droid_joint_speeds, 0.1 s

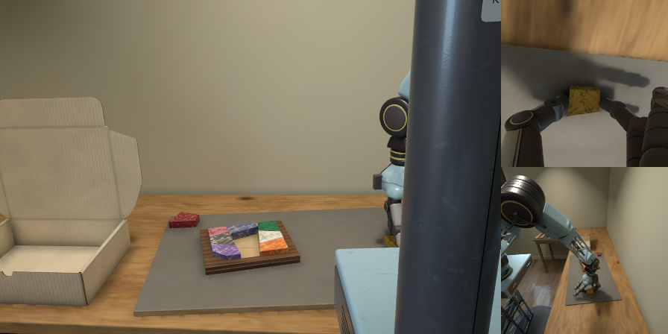R joints 24 48 33 114 -47 34 -143, 637 19 39, -5 -1 -100, -100 -7 5, 50, tips 0 -38 175, 30 117 163, 0 35 178, -30 113 167. Torso joints 565. Base. Camera -297 301 544, 94 4 -33, 3 -100 -5

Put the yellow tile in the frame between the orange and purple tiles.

[0.07, -0.11, 0.10, 0.03, 0.09, 0.09, -0.07, 0.77, 0.000, 0.000, 0.000, 0.000, -0.018, 0.009, 0.000, 0.000, 0.000, 0.000, -0.012, 0.012, 0.000, 0.000, 0.000, 0.00]
